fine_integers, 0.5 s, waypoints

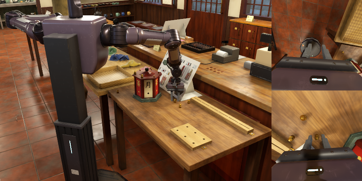R 475 -452 27, 0 0 -100, -16 99 1, 32. L 413 349 295, 0 -1 -100, 78 -63 0, 36. Base. Camera -1116 -697 826, 86 29 -41, 30 -95 -4
47460,-45230,2699,2489,-31275,-82,3230,41303,34861,29512,28266,13575,-60,3581,0,0,0

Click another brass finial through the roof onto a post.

47457,-45248,3233,2629,-31292,-62,630,41317,34949,29470,28268,13575,-63,3581,8,-13,-1
